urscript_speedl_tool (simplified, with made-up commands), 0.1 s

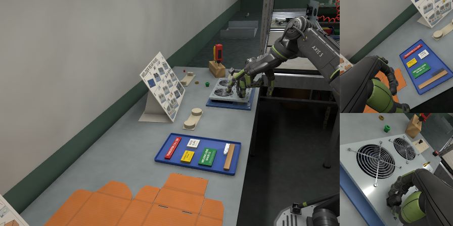R 356 620 1336, -1 100 -1, -4 1 100, 14, tips 8 31 123, 27 58 124, 6 62 125, -10 43 56, -22 42 51. L 256 360 789, 1 100 0, 94 -1 -35, 61, tips 14 -6 125, 19 -31 88, 4 -132 119, -9 -33 68, -19 -34 62. Base. Camera 690, -3 47 88, 100 7 0

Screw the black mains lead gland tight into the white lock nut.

right: speedl(in_tool([0.001, -0.003, -0.001, -0.03, 0.01, 1.51]), a=5)
right: rq_move(252)
right: set_thumb([0.000, 0.000, 0.000])
right: set_index([0.000, 0.000, 0.000])
right: set_middle([0.000, 0.000, 0.000])
right: set_ring([0.000, 0.000, 0.000])
right: set_little([0.000, 0.000, 0.000])
left: speedl(in_tool([0.000, 0.000, 0.000, 0.00, 0.00, 0.00]), a=5)
left: rq_move(93)
left: set_thumb([0.000, 0.000, 0.000])
left: set_index([0.000, 0.000, 0.000])
left: set_middle([0.000, 0.000, 0.000])
left: set_ring([0.000, 0.000, 0.000])
left: set_little([0.000, 0.000, 0.000])
set_base([0.000, 0.000, 0.00])
